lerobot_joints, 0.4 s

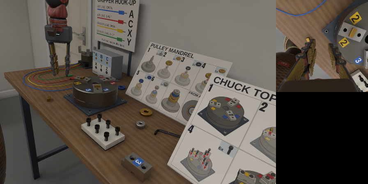R joints 15 -3 35 110 0 37 -43, 445 -113 140, 0 -1 -100, 48 -88 0, 30. Torso joints 253. Camera -149 -656 408, 87 28 -41, 35 -93 11
{"j1.pos": 15.2, "j2.pos": -2.5, "j3.pos": 35.1, "j4.pos": 110.3, "j5.pos": -0.4, "j6.pos": 37.1, "j7.pos": -43.3, "grip.pos": 23, "t1.pos": 252.7}

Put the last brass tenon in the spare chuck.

{"j1.pos": 11.1, "j2.pos": -4.7, "j3.pos": 39.3, "j4.pos": 116.3, "j5.pos": -0.3, "j6.pos": 29.6, "j7.pos": -54.0, "grip.pos": 23, "t1.pos": 252.6}
